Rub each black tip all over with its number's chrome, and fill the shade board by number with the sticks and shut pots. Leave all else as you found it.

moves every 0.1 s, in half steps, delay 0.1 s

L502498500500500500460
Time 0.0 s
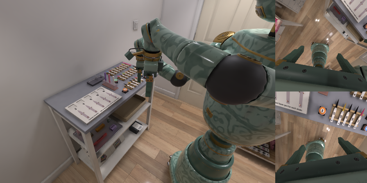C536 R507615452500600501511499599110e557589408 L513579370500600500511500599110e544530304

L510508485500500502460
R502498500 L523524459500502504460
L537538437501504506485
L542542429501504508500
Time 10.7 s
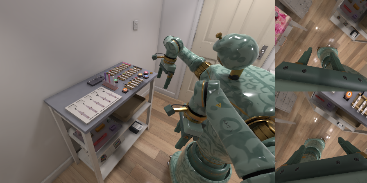C536 R538607423483598496480500598110e560568494 L539607326483598504518500598060e562566254

Re498508498 L500502500e496508502
Le496506504
hold
hold
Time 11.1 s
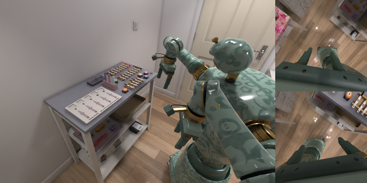C536 R538607423483598497480500598110e560570494 L539607326483598504518500598060e562568254

hold
hold
hold
hold
B501500499
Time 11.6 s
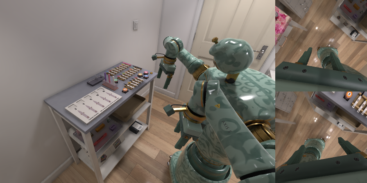C536 R538607423483598497480500598110e560570494 L539607326483598504518500598060e562568254

B503499497
B506498494
B508497492
B509496490
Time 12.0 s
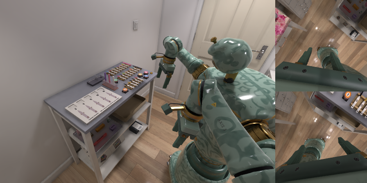C536 R537607424483598497482500598110e560570495 L536607327483598504520500598060e559568255

B511496488
L502500500 B513496486
B515495484
B517494482
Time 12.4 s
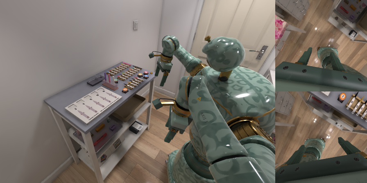C536 R534607430483598497485500599110e559570499 L530607333483598505523500597060e550568260

B518493481
B519492479
B521492478
B522492476
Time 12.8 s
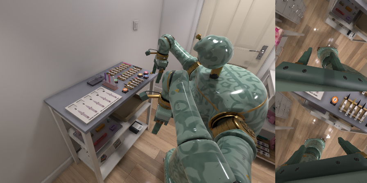C536 R529607439482598499491500600110e559570506 L519607342483598506529500596060e536568267

B523491475
B524491474
B526491473
B526490472
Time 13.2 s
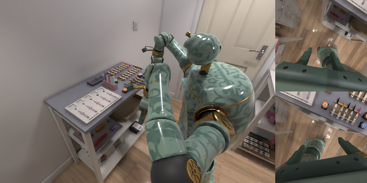C536 R524607450482598500499500600110e559570515 L507607355484598507537500593060e518568279

B527490471
B527490471
B527489471
B528489471
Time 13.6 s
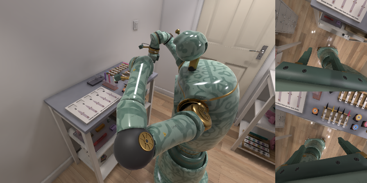C536 R520607464483598501508500600110e560570525 L494607371484598508545500590060e499568293

B528490470
B528490470
B527489471
B526490472
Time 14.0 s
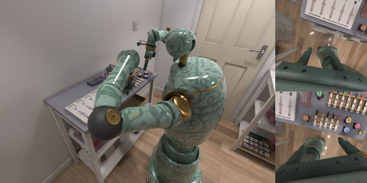C536 R516607479483598503517500599110e562570536 L482607388485598510552500585060e480568311

B526490472
B525490473
B525491474
B524491474
